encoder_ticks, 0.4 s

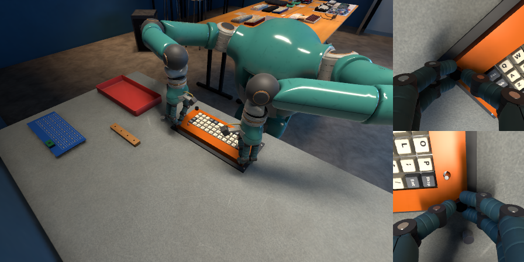R joints 120 63 -74 104 99 -93 68, 512 -135 44, 0 -1 -100, 100 0 0, 5, tips 0 -11 145, 12 9 146, -12 12 147. L joints 125 65 -80 105 -78 88 -67, 510 135 44, 0 0 -100, -70 -71 0, 5, tips 0 11 145, 12 -10 146, -12 -11 146. Torso joints 315. Base. Camera 887 257 501, -56 -46 -69, -64 76 1
3414,2766,1209,3231,3173,995,2827,5,0,-11,145,12,9,146,-12,12,147,3467,2784,1134,3241,1157,3046,1289,5,0,11,145,12,-10,146,-12,-11,146,315,0,0,2048

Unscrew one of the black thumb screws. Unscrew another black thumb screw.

3403,2769,1226,3231,3166,987,2199,0,0,-1,141,12,4,144,-12,4,144,3488,2780,1107,3231,1167,3037,1902,0,0,2,141,12,-4,144,-12,-3,143,314,0,0,2048
